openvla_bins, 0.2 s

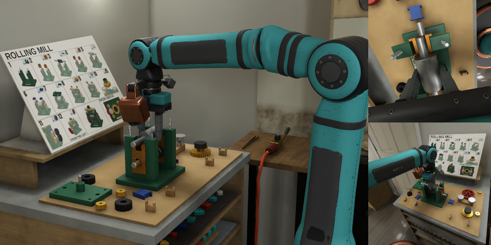R -93 34 1534, 0 96 26, 90 11 -43, 40. Camera 576, 0 -96 -27

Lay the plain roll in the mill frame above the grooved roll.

127 132 129 128 128 128 0
